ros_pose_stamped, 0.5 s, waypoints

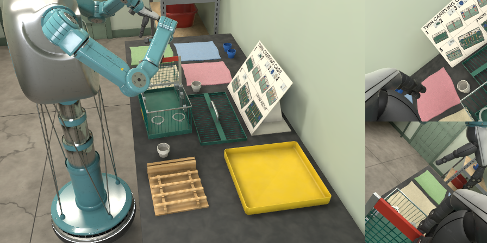R 422 -48 1093, 0 1 -100, 11 99 1, 0, tips 16 39 124, 22 52 126, 4 53 125. L 447 160 1126, 0 0 -100, -100 0 0, 96, tips 15 12 123, 21 -106 124, 4 -106 125. Base. Camera 28 -1470 1855, 26 75 -60, 94 -33 -1
right_pose: {position: {x: 0.4223, y: -0.0476, z: 1.0935}, orientation: {x: 0.055, y: 0.998, z: 0.005, w: 0.001}}
right_gripper: {position: 0.0000}
right_thumb: {thumb_x: 0.0158, thumb_y: 0.0387, thumb_z: 0.1242}
right_index: {index_x: 0.0221, index_y: 0.0519, index_z: 0.1260}
right_middle: {middle_x: 0.0036, middle_y: 0.0526, middle_z: 0.1255}
left_pose: {position: {x: 0.4467, y: 0.1597, z: 1.1262}, orientation: {x: 0.707, y: -0.707, z: 0.000, w: 0.000}}
left_gripper: {position: 0.0960}
left_thumb: {thumb_x: 0.0152, thumb_y: 0.0120, thumb_z: 0.1231}
left_index: {index_x: 0.0212, index_y: -0.1057, index_z: 0.1242}
left_middle: {middle_x: 0.0041, middle_y: -0.1062, middle_z: 0.1253}
base: {forward: 0.0000, left: 0.0000, turn_left: 0.000}

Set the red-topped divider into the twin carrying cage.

right_pose: {position: {x: 0.4213, y: -0.0458, z: 0.9861}, orientation: {x: 0.055, y: 0.998, z: 0.037, w: 0.005}}
right_thumb: {thumb_x: 0.0208, thumb_y: 0.0717, thumb_z: 0.1072}
right_index: {index_x: 0.0191, index_y: 0.0279, index_z: 0.1130}
right_middle: {middle_x: 0.0048, middle_y: 0.0410, middle_z: 0.1194}
left_pose: {position: {x: 0.4466, y: 0.1596, z: 1.1263}, orientation: {x: 0.707, y: -0.707, z: 0.000, w: 0.000}}
